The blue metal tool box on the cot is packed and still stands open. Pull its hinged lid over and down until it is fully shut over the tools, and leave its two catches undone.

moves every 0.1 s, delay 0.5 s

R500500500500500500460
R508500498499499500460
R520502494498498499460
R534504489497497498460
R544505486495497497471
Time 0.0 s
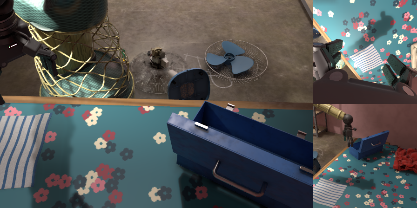C548 R428620373500600500427500431112e407523484

R549505484495496497500
R551505484494496497500e521515490
R551506483494496497500e522516491
R551507484494495496500e520516490
R550506484494495496500
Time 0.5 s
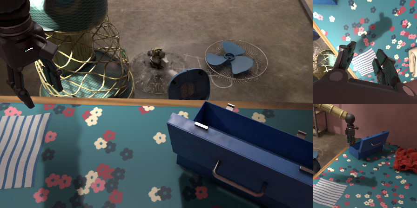C548 R438621369502600497430499429052e410525482

R550506484494496496500
R551506484494496496500
R551506484495496497500
R550506483494496497500
R550507483494495496500
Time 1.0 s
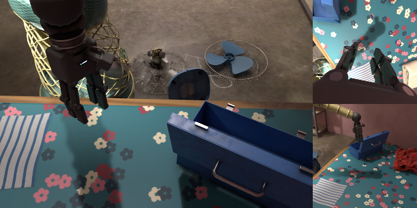C548 R465625360508599488435495424044e421533477

R550507484494495496500e521527487
R550507483494496496500
R551508484494496496500
R550508484494496496500
R550508483494495497500
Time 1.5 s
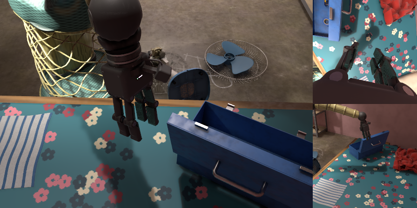C548 R495629350515596478442491419044e433547468

R551508483494495497500
R545509485495496496500
R535509488495497497500
R522506493496498498500
R510502497
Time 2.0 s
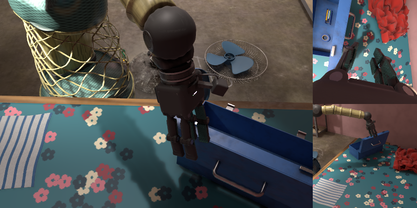C548 R522633342522593471448486416044e445567459

hold
hold
R500502500
R502509499500500499500
R503517499501500499500
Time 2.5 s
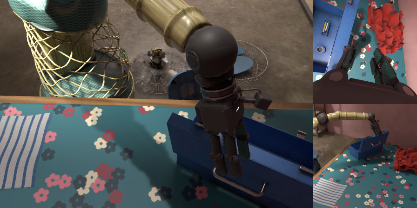C548 R538637336527590466452482414044e450584452

R505522502503500498500
R507522507505500497500
R509513515508500496500
R512503522510500494500
R514500525511500493500
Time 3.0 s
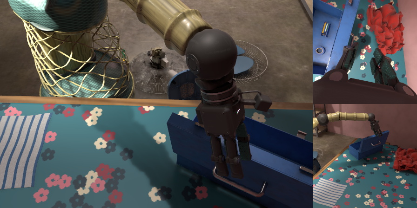C548 R538641336528590467451483414044e450586451

R514501525512499494500
R513502524511499494500
R512507521510500494500
R508515514507500496500
R504523505e504508499
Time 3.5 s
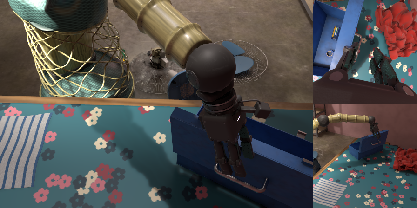C548 R544647344536591480450501413044e449586450

R501527499
R501526498
R501524497
R501522497
R501518498
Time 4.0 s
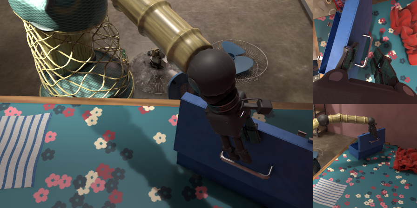C548 R549653353543590494451517414044e449587449

R500512499
R500506499
hold
hold
R500499501
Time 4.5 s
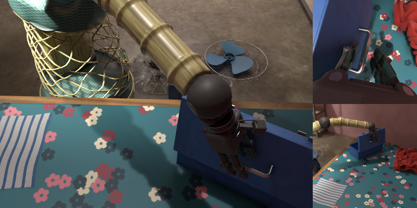C548 R549665351543590494452517414044e450592448

hold
R500499501500500500468
hold
hold
R500500500
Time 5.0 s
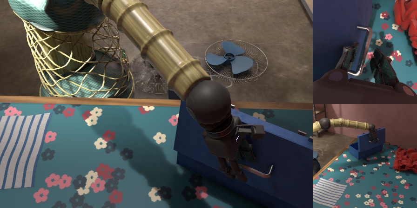C548 R549667351543590494452517414044e450594447

hold
Re496501496
Re490500491
Re488500489
R500500500e488501489
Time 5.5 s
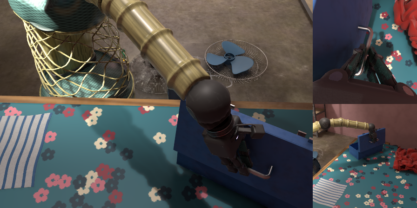C548 R549667351543590494451517414012e450594447

R500500500e488502489
Re488502490
Re488503490
Re489504490
Re489505490
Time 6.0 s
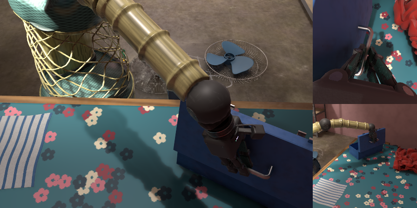C548 R549667351543590494451517414012e445594443

R500500500e489506490
Re489507490
Re489508490
Re490509490
R500499502500500500500e491506492
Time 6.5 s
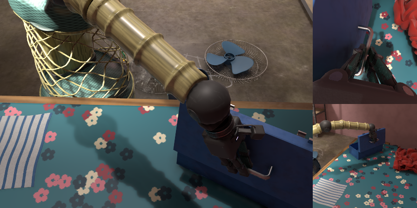C548 R550667351543590494452517414012e439596438

R503496507498500501500e495495498
R507493514495500503500
R513491523493500504500
R515492528492500505500
R516496529491500505500
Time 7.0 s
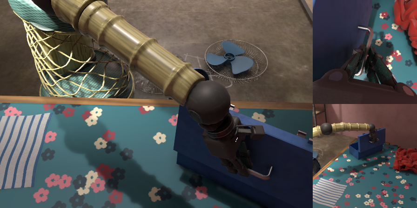C548 R549667351543590493452517414012e434599433

R516500529490500505500
R516503529491500506500
R515506528491500506500
R515510527491500506500
R514513525491500506500
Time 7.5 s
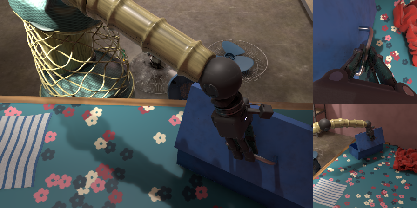C548 R556664363537591481451502413012e437587440

R513516524491500505500
R512518522491500505500e524498528
R509517518492500504500e521501523
R507515513493500504500e517504518
R504510508495500503500e512503513
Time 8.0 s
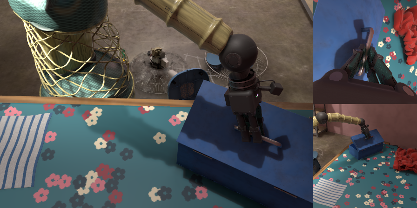C548 R564668377527590466452482414013e449578455

R502506505
R501502502499501500500
hold
hold
R499499500500500500540
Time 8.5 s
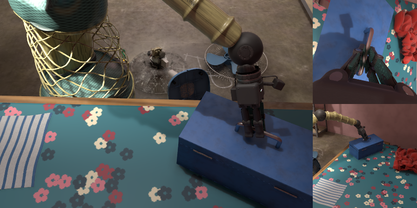C548 R568677386521586454454467418013e460579466

R499497501500500500540
R498492504500500500540
R498486508500500500540
R496475511500500500540
R495465513500500500540
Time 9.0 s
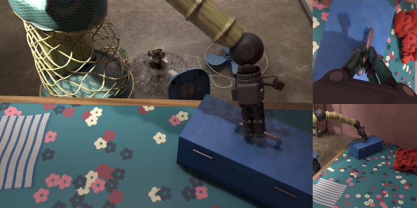C548 R569678386520586453454466418016e461579467

R494458512500500500520
R496456510
R498460506
R499466503
R500480501
